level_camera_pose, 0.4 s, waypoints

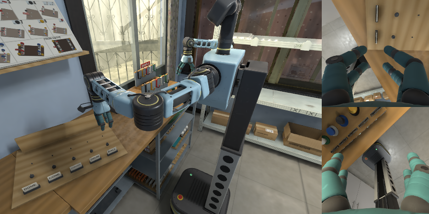R 197 405 1191, 0 100 0, 96 0 28, 112, tips 19 -66 131, 19 66 131, -19 66 131, -19 -66 131. L -266 459 599, 0 100 0, -59 0 81, 30, tips 19 23 131, 19 -23 131, -19 -23 131, -19 23 131. Base. Camera 676, 0 52 86, 100 0 0
R549601548500600500596500528112t500500500i500500500m500500500r500500500 L434615400500600500441500581030t500500500i500500500m500500500r500500500 B500500500

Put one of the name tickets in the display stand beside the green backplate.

L434620400500600500441500581020t500495500i500505500m500505500r500495500
